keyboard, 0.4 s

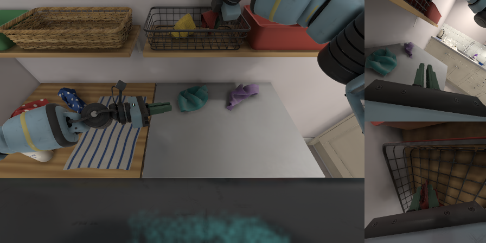R 125 212 618, -15 79 59, 22 61 -76, 13. L -51 358 323, 92 17 34, 37 -23 -90, 7. Base. Head 0 54. Camera 578, 0 81 59, 100 0 0

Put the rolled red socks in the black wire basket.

R> d1 f10 w1 x6
